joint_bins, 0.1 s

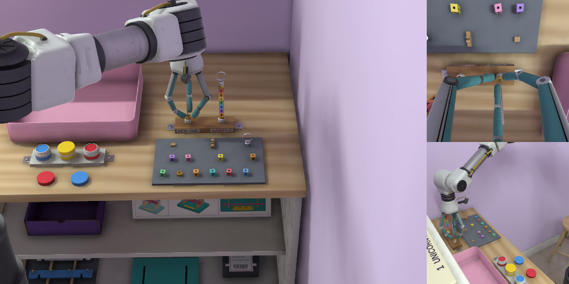R joints 78 8 -114 63 90 -62 -41, 652 -18 55, 0 0 -100, -15 99 0, 17, tips 0 -14 199, 14 8 199, -13 7 200. Torso joints 499. Base. Camera -436 -1002 1231, 58 48 -66, 63 -78 -2

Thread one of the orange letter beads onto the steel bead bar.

131 141 123 150 120 133 137 47 128 123 128 133 131 128 124 130 128 128 128 128 128
